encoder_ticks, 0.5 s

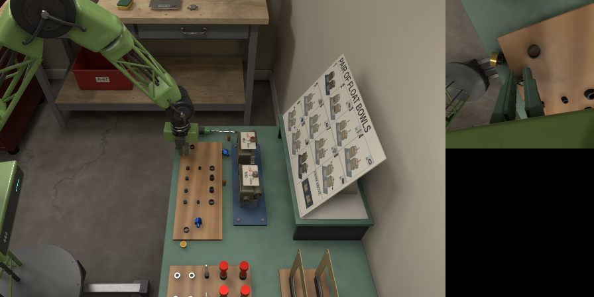R joints -10 38 113 2 29 113, 775 135 888, 1 2 -100, 97 -25 0, 13. Torso joints 610. Base. Camera 740 -722 1866, 14 65 -75, 98 -20 1
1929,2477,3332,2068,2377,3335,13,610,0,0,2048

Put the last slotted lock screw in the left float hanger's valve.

1948,2439,3356,2149,2279,3368,7,610,0,0,2048
